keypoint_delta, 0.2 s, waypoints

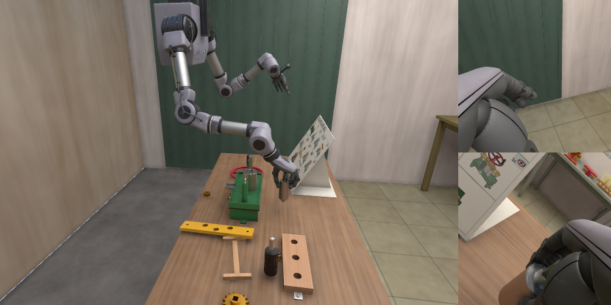R 218 516 976, 1 100 0, 100 -1 4, 31, tips 15 23 124, 22 69 126, 5 69 125, -12 41 57, -27 39 52. L 360 257 1724, 50 86 3, -10 9 -99, 96, tips 15 12 123, 26 -105 124, 5 -106 125, -16 -106 122, -40 -102 103. Base. Camera 1429, 0 36 93, 100 0 0

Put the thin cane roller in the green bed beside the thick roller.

R454415486514499503485500496t504535487i498479493m500483493r500500500l500500499 L500500499500501501499500502 B500500500
